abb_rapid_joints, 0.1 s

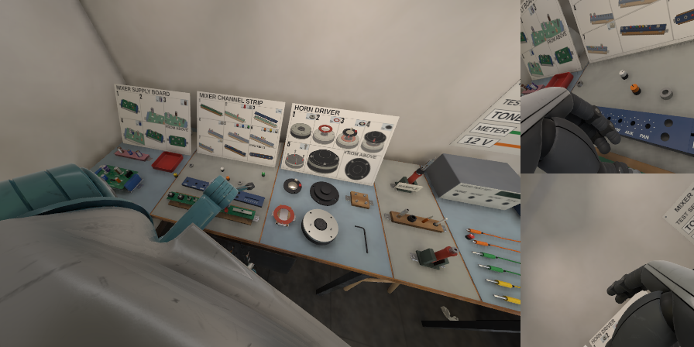R joints 9 44 20 106 121 -59 36, 438 -300 449, 0 100 10, 100 0 2, 96, tips 15 -12 123, 21 106 124, 4 106 125. L joints -15 13 -1 128 -23 -95 73, 309 361 73, 8 -3 -100, -33 -94 0, 20, tips 15 -29 124, 24 -65 126, 6 -64 125. Torso joints 429. Base. Head 35 50. Camera 96 44 641, 53 37 -77, 57 -82 0
T_ROB_R: MoveAbsJ [9.4,43.9,20.2,105.7,121.3,-58.8,36.4], vmax, fine, tool0;
T_ROB_R: g_MoveTo 96.0;
T_ROB_R: Set_thumb [15.0,-12.0,123.1];
T_ROB_R: Set_index [21.2,105.6,124.3];
T_ROB_R: Set_middle [4.0,106.3,125.3];
T_ROB_L: MoveAbsJ [-15.1,13.1,-0.5,128.3,-22.7,-95.4,73.2], vmax, fine, tool0;
T_ROB_L: g_MoveTo 20.3;
T_ROB_L: Set_thumb [14.7,-29.3,124.3];
T_ROB_L: Set_index [23.6,-64.9,125.8];
T_ROB_L: Set_middle [6.0,-64.2,124.9];
Set_torso [428.8];
Set_base [0.0,0.0,0.0];
Set_head [35.0,50.0];

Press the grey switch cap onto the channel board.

T_ROB_R: MoveAbsJ [9.3,43.9,20.2,105.8,121.3,-58.8,36.5], vmax, fine, tool0;
T_ROB_L: MoveAbsJ [-15.5,13.1,-0.3,126.9,-22.7,-93.7,73.7], vmax, fine, tool0;
T_ROB_L: Set_thumb [14.8,-28.9,123.8];
T_ROB_L: Set_middle [6.1,-64.1,124.9];
Set_head [35.1,50.0];
